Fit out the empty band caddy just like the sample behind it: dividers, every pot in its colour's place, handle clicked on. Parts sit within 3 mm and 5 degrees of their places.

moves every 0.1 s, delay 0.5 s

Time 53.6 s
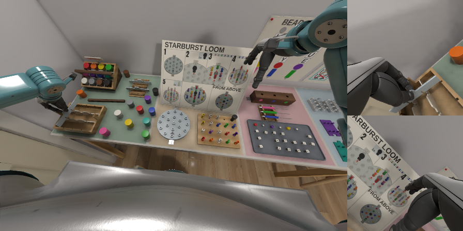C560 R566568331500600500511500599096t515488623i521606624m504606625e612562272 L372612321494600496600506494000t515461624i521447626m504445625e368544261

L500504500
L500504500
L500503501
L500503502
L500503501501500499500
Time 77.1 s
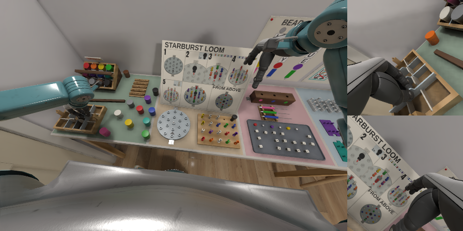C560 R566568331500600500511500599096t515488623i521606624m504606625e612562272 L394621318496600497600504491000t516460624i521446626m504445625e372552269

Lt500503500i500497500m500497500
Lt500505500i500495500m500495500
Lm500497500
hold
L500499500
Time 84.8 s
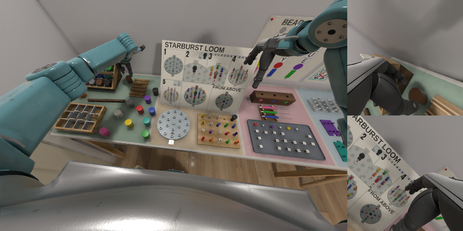C560 R566568331500600500511500599096t515488623i521606624m504606625e612562272 L430616386500600500587500451026t515482624i515425625m506456574e422558308

L500514500
L499512500t500497500i500502500
L500509500t500495500i500504500
Lt500495500i500504500
L501501500t500495500i500504500
Lt500496500i500504500
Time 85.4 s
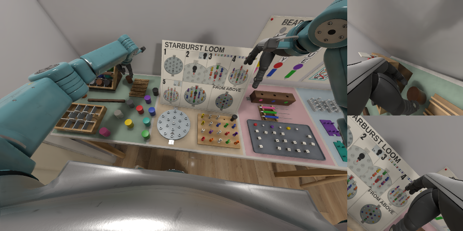C560 R566568331500600500511500599096t515488623i521606624m504606625e612562272 L430619386500600500588500452026t515482624i515425625m506456574e423560307

Lt500496500i500504500
Lt500499500i500501500
L499499500t500495499i501505499m500500498
L499491500t500494499i501506499m500500497
L499480499t500493499i500507499m500500497e491489502
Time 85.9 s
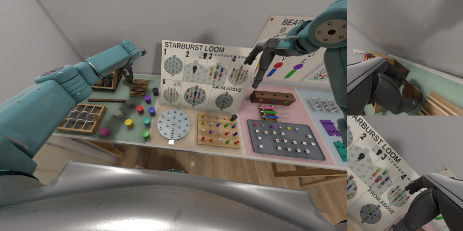C560 R566568331500600500511500599096t515488623i521606624m504606625e612562272 L430622386500600500587500452018t515476625i515429625m506456574e424561307

L498467495i500507499m500500497
L495458489m500500497
L492456481t501493498m500500497
L488459473m500500497
L484468464
L481477458m500500497e459492479
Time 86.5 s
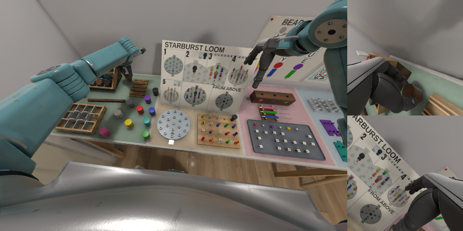C560 R566568331500600500511500599096t515488623i521606624m504606625e612562272 L430617386500600500587500452016t515474625i515430625m506456571e419557307

L480486453e459493475
L479493451
L478500450
L478503450
L478506450499499500500
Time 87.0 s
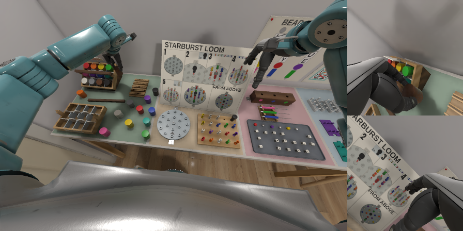C560 R566568331500600500511500599096t515488623i521606624m504606625e612562272 L424596372500600501587500451016t515474624i515430626m506456567e399551300

L477509450
L475511453
L472512455
L470514458
L469516461499500500500
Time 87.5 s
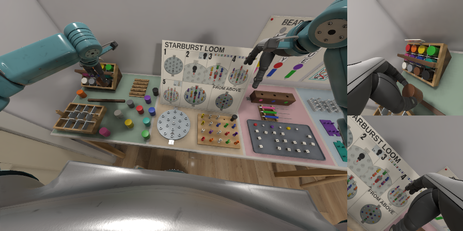C560 R566568331500600500511500599096t515488623i521606624m504606625e612562272 L413594346500600501587501451016t515474624i515430626m506456565e379550281

L470517464
L473517467
L480516475
L487514484
L493508493
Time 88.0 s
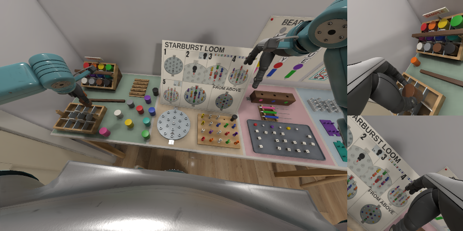C560 R566568331500600500511500599096t515488623i521606624m504606625e612562272 L398601321500600501588500452016t515474624i515430626m506456565e367540257

hold
L500500499
hold
L500501500
L501507500
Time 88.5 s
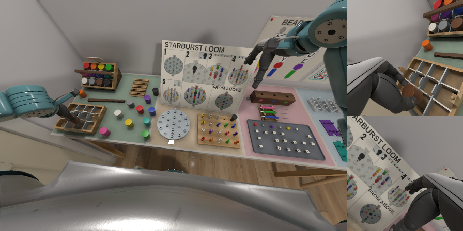C560 R566568331500600500511500599096t515488623i521606624m504606625e612562272 L387609308500600500588500452016t515474624i515430626m506456565e364532246

L501514499
L500519499
L500522500
L501518500
L500512500t500495499i501505499m500499500
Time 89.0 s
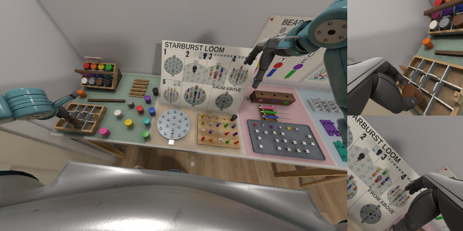C560 R566568331500600500511500599096t515488623i521606624m504606625e612562272 L387610308500600500588500452016t515474624i515430626m506456565e364532246

L500507500t500498500i500502500m500499500
Lt500501500i500499500m500501500
L500501500t500501500i500499500m500501500
Lt500502500i500498500
Lt500502500i500497500
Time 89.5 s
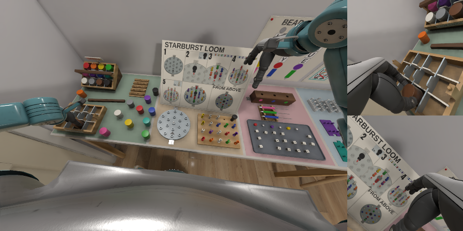C560 R566568331500600500511500599096t515488623i521606624m504606625e612562272 L387619307500600500588500452016t515474624i515430626m506456565e365536249

Lt500505500i500495500m500500502
Li500497500m500500505
Lm500500506
R500499500 L500499500t500502500m500500506
R500494500e498497499 L500494500m500500504e500496499
